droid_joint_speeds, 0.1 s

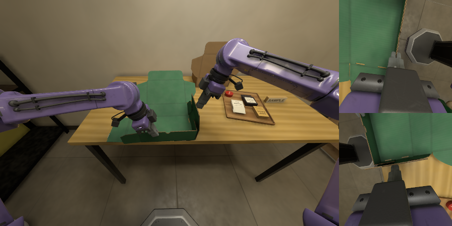R joints 130 41 68 90 -16 -101 -16, 510 -140 145, -1 31 -95, 100 3 0, 0. L joints 133 42 64 117 -33 -74 -5, 420 55 72, 5 -34 -94, -100 -3 -4, 2. Torso joints 493. Base. Head -1 43. Camera 132 -2 455, 73 -1 -68, -2 -100 0

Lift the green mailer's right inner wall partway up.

[0.29, -0.24, 0.00, -0.17, 0.45, -0.38, 0.32, 0.57, 0.00, 0.01, 0.00, 0.01, 0.00, 0.00, 0.00, 1.00, 0.001, 0.000, 0.000, 0.00, 0.00, 0.00]
